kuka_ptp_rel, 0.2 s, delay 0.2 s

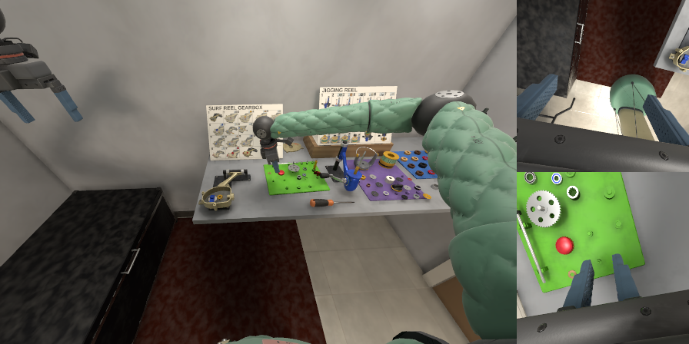R joints 94 33 -107 103 -95 92 -18, 740 -131 910, -1 -30 -96, -100 4 0, 25. L joints 128 76 -107 113 106 -105 37, 603 498 1233, 0 0 -100, 0 -100 0, 110. Torso joints 658. Base. Head -4 41. Camera 128 -4 1427, 75 -5 -66, -7 -100 0

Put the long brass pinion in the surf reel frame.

R: PTP_REL {A1 0.63, A2 1.98, A3 -1.14, A4 -1.88, A5 -1.52, A6 1.32, A7 -3.64}
L: PTP_REL {A1 0.01, A2 0.00, A3 0.01, A4 -0.05, A5 0.01, A6 -0.02, A7 -0.04}
